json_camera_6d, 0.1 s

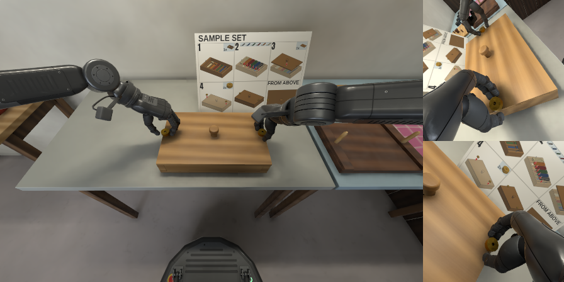R 170 -29 519, 1 61 79, -17 -78 60, 32, tips 15 23 125, 23 70 126, 6 71 126, -10 39 63, -22 39 56. L -156 -32 520, -1 61 79, -99 12 -11, 32, tips 15 -23 124, 24 -69 125, 6 -70 126, -10 -40 61, -22 -40 55. Base. Head 0 43. Camera 472, 0 -60 -80
{"right": {"position": [0.170, -0.029, 0.519], "rotation": [-0.985, 0.141, -0.098, -0.172, -0.780, 0.602], "gripper": 0.032, "thumb": [0.015, 0.023, 0.125], "index": [0.023, 0.070, 0.126], "middle": [0.006, 0.071, 0.126], "ring": [-0.010, 0.039, 0.063], "little": [-0.022, 0.039, 0.056]}, "left": {"position": [-0.156, -0.032, 0.520], "rotation": [0.163, 0.784, -0.599, -0.987, 0.125, -0.106], "gripper": 0.032, "thumb": [0.015, -0.023, 0.124], "index": [0.024, -0.069, 0.125], "middle": [0.006, -0.070, 0.126], "ring": [-0.010, -0.040, 0.061], "little": [-0.022, -0.040, 0.055]}, "base": [0.000, 0.000, 0.000], "head": [-0.001, 0.752]}

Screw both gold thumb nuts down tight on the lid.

{"right": {"position": [0.171, -0.030, 0.520], "rotation": [-0.866, 0.398, -0.303, -0.501, -0.686, 0.528], "gripper": 0.032, "thumb": [0.015, 0.023, 0.125], "index": [0.023, 0.070, 0.126], "middle": [0.006, 0.071, 0.126], "ring": [-0.010, 0.039, 0.064], "little": [-0.021, 0.039, 0.058]}, "left": {"position": [-0.156, -0.031, 0.520], "rotation": [0.498, 0.689, -0.527, -0.867, 0.393, -0.305], "gripper": 0.032, "thumb": [0.014, -0.023, 0.124], "index": [0.024, -0.070, 0.125], "middle": [0.006, -0.070, 0.125], "ring": [-0.010, -0.040, 0.065], "little": [-0.021, -0.039, 0.058]}, "base": [0.000, 0.000, 0.000], "head": [-0.004, 0.752]}
